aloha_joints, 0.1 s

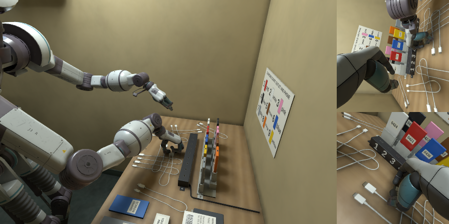R joints 58 10 -68 78 10 -75 68, 737 117 0, 0 0 -100, 100 -8 0, 8, tips 25 38 134, 26 78 135, 9 54 93. L joints 33 52 -23 107 58 -42 -48, 733 323 205, 63 15 -77, -42 89 -17, 9, tips 22 -37 153, 24 -79 155, 8 -54 93. Torso joints 542. Base. Camera 611 -797 718, 9 89 -44, 100 -10 2
[0.574, 0.916, -0.401, 1.873, 1.012, -0.731, -0.832, 0.08, 0.022, -0.037, 0.153, 0.024, -0.079, 0.155, 0.008, -0.054, 0.093, 1.004, 0.171, -1.184, 1.362, 0.177, -1.305, 1.194, 0.07, 0.025, 0.038, 0.134, 0.026, 0.078, 0.135, 0.009, 0.054, 0.093, 0.542, 0.000, 0.000, 0.000]

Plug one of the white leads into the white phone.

[0.575, 0.916, -0.401, 1.873, 1.011, -0.731, -0.831, 0.08, 0.022, -0.036, 0.153, 0.024, -0.079, 0.154, 0.008, -0.054, 0.093, 0.999, 0.189, -1.178, 1.379, 0.179, -1.305, 1.189, 0.07, 0.024, 0.038, 0.134, 0.026, 0.078, 0.136, 0.008, 0.054, 0.093, 0.542, 0.000, 0.000, 0.000]
